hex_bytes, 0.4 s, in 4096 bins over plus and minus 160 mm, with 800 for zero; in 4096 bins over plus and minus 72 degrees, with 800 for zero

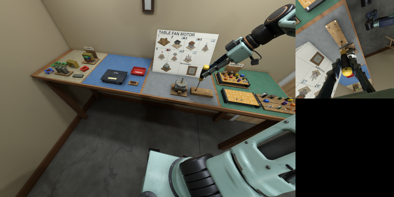R 334 346 474, -43 88 20, -42 0 -91, 32. Base. Camera 522, 0 78 63, 100 0 0

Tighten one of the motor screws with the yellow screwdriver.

7B98008008029D47FFFFF800800800
